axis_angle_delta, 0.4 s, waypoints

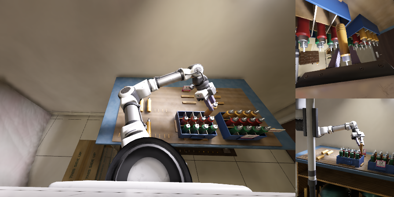R 562 -352 974, -55 -53 -64, 70 -72 0, 29. Base. Camera 245 1 1451, 61 1 -79, 2 -100 0

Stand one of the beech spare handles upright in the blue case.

position: 0.2 0.0 -4.6; rotation: -0.02 0.04 1.00 0.5; gripper: 1.7
base: 0.0 0.0 0.0
